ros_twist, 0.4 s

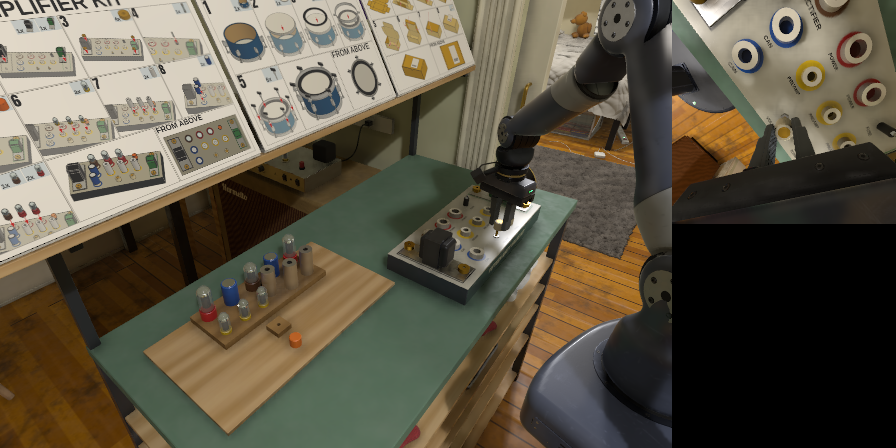R 481 -182 94, -1 0 -100, 100 2 -1, 23. Base. Camera -27 611 647, 71 -46 -54, -56 -83 -2

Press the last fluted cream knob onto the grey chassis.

twist: {linear: {x: 0.004, y: 0.002, z: -0.009}, angular: {x: 0.00, y: 0.00, z: 0.00}}
gripper: {position: 0.012}
cmd_vel: {linear: {x: 0.000, y: 0.000}, angular: {z: 0.000}}
